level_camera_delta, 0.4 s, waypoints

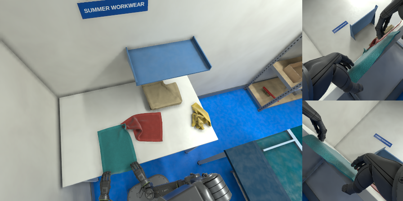R -56 1211 93, -41 70 58, -40 -71 58, 55, tips 13 6 104, 18 73 106, 3 73 105, -11 73 102, -23 75 92. L -220 1218 38, -1 70 71, 1 71 -70, 54, tips 13 -6 104, 17 -73 105, 3 -72 105, -10 -73 102, -23 -75 92. Base. Camera 1214, 5 88 47, 100 -6 0

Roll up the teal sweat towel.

R496500509499500499501t500500500i500500500m500500500r499500500l500499500 L496508513500500500500t500501500i500501500m500500500r500500500l500501500 B500500500
